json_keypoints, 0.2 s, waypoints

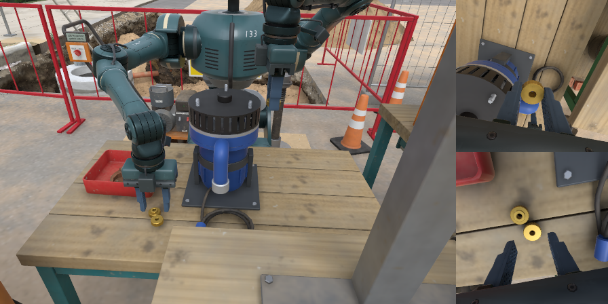R 600 -159 780, 0 -1 -100, -5 100 -1, 44. L 525 101 1026, 0 0 -100, 100 6 0, 29. Base. Camera 1110 24 1260, -85 -2 -53, -4 100 3
{"right": {"points": [600.1, -157.8, 900.1, 601.6, -191.2, 780.5, 598.2, -127.0, 779.8]}, "left": {"points": [525.4, 101.6, 1145.6, 549.3, 102.7, 1025.5, 500.8, 99.9, 1025.6]}, "base": [0.0, 0.0, 0.000]}

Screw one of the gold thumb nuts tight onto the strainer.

{"right": {"points": [600.0, -157.6, 900.7, 601.6, -190.8, 781.1, 598.3, -126.6, 780.4]}, "left": {"points": [510.3, 89.6, 1156.9, 520.1, 89.6, 1036.9, 500.2, 87.9, 1036.9]}, "base": [-0.1, 0.0, 0.000]}
